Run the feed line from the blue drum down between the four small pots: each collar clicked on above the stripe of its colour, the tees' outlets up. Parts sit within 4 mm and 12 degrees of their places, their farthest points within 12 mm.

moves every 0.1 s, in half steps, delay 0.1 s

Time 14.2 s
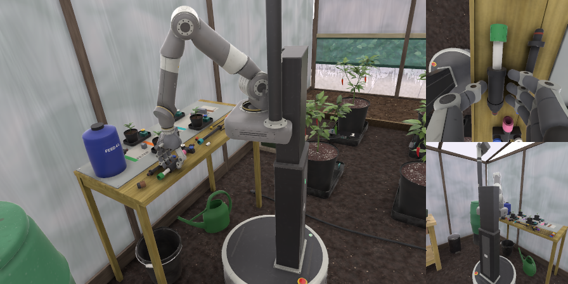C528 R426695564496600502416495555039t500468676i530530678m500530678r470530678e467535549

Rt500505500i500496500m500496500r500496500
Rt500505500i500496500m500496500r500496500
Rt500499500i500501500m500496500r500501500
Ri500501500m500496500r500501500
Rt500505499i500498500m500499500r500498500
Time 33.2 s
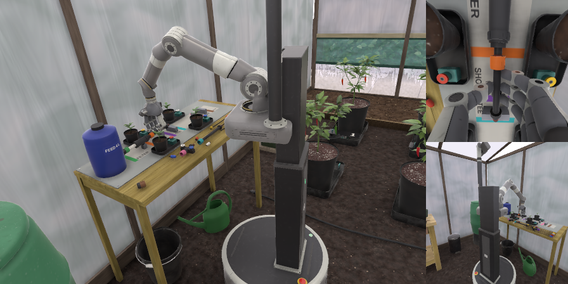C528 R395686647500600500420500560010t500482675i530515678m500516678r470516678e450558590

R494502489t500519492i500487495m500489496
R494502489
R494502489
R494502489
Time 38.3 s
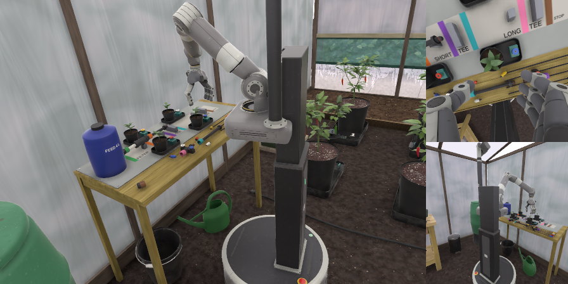C528 R463655670500600499587500549093t500441676i530557678m500557678r470557678e467536584

R588540533501572498500
R584552531501568498500
R580560527501564498500e471556553
R577564528501562498500e473562558
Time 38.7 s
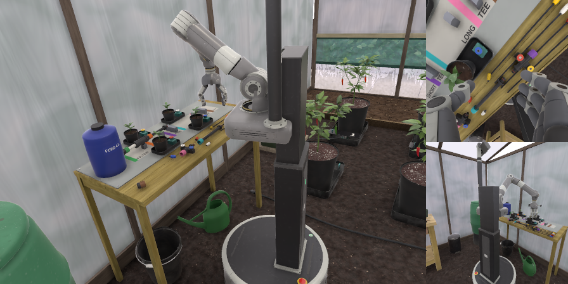C528 R482665677500600499600500497093t500441676i530557678m500557678r470557678e463543594

R573566527501560498500e481564561
R572566526501556498500
R564558523502552501500
R549544517502540501500
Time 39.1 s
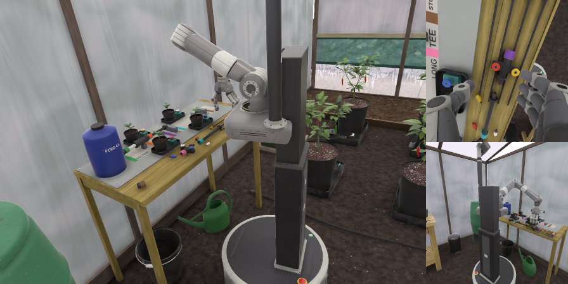C528 R499679683500600499588499453093t500441676i530557678m500557678r470557678e458558608

R533528510501524498500
R514512504501512498500
hold
R500500500
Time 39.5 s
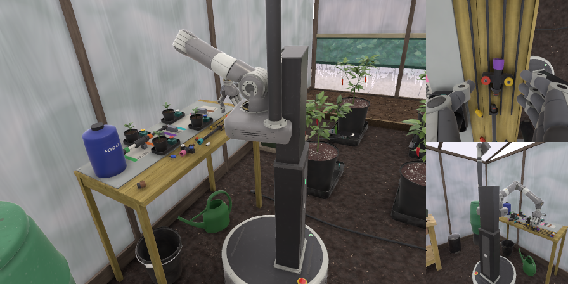C528 R505685685500600499578499438093t500441676i530557678m500557678r470557678e458564615

hold
R500502500
R501512498502498501500
R503526497
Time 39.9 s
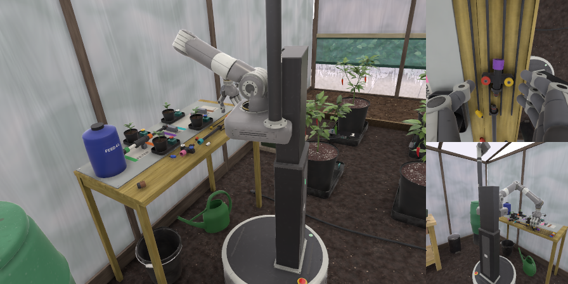C528 R505685685500600500579500438093t500441676i530557678m500557678r470557678e458565615

R503536499
R500542500
R501536498
R501526498
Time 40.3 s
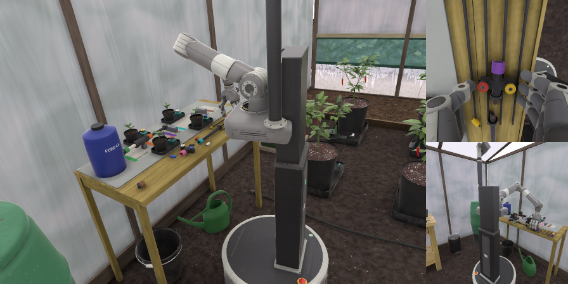C528 R505693685500600500579500439093t500441676i530557678m500557678r470557678e458569617

R500514500
hold
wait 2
Rt500505500i500495500m500495500r500495500
hold
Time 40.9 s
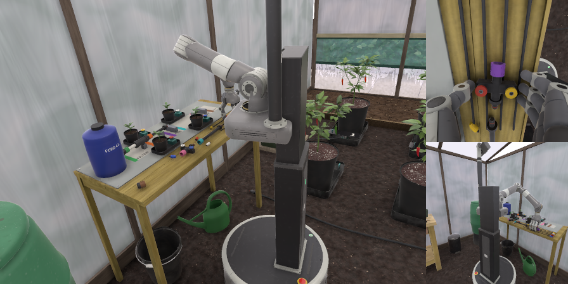C528 R505696685500600500579500439093t500441676i530557678m500557678r470557678e458571619

Ri500495500m500495500r500495500
Rt500504500i500495500m500495500r500495500
Rt500504500i500495500m500495500r500495500
Rt500504500i500495500m500495500r500495500
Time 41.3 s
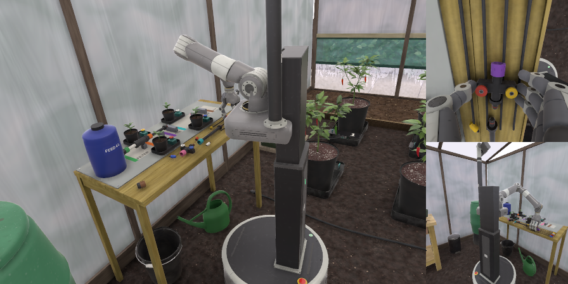C528 R505696685500600500579500439084t500445676i530552678m500552678r470552678e458571619

Rt500499500i500495500m500501500r500495500
Ri500495500r500495500
Ri500495500r500495500
Ri500495500r500495500
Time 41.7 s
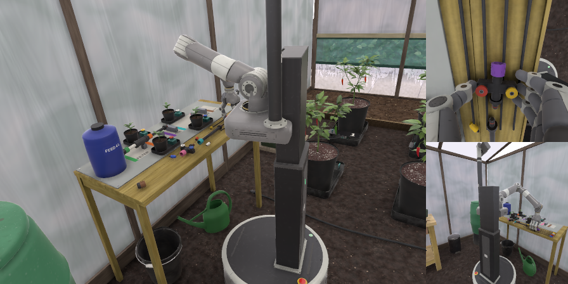C528 R505696685500600500579500439083t500445676i530546678m500552678r470546678e458571619

Ri500495500r500495500
Ri500495500r500495500
Ri500495500r500495500
Ri500495500r500495500
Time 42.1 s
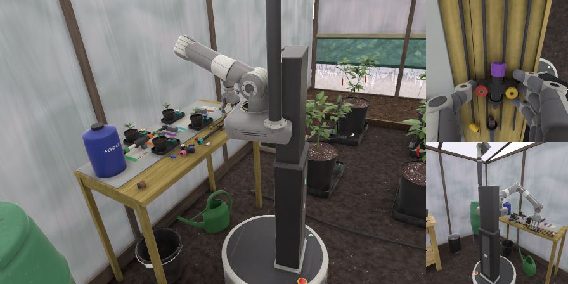C528 R505696685500600500579500439084t500445676i530540678m500552678r470541678e458571619

Ri500495500r500495500
Ri500495500r500495500
Ri500495500r500495500
Ri500495500r500495500
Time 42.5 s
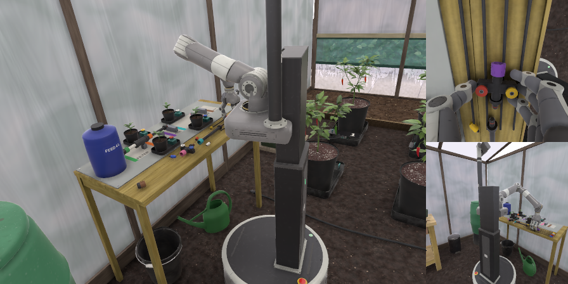C528 R505696685500600500579500439084t500445676i530535678m500552678r470535678e458571619

Ri500495500r500495500
Ri500495500r500495500
Ri500495500r500495500
Ri500495500r500495500
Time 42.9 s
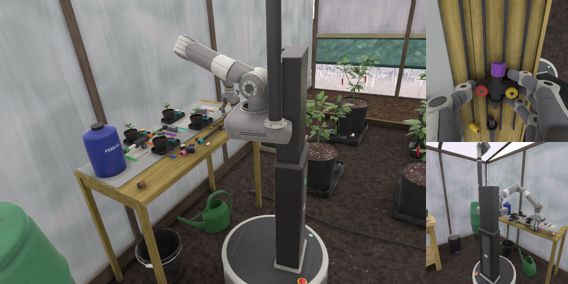C528 R505696685500600500579500439084t500445676i530529678m500552678r470529678e458571619

Ri500495500r500495500
Ri500495500r500495500
Ri500495500r500495500
Ri500499500r500495500
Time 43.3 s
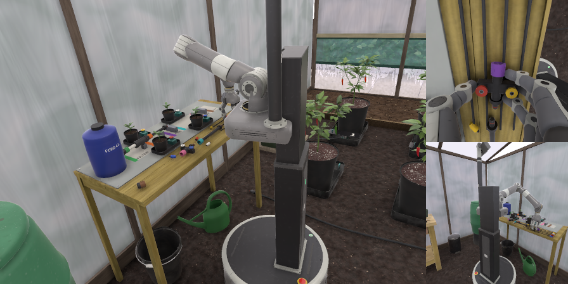C528 R505696685500600500579500439084t500445676i530523678m500552678r470523678e458571619

Rr500494500
Rt500504500i500497499m500498500r500498499
Rt500514499i500493498m500493500r500495498
Rt500522497i500489496m500489499r500492496
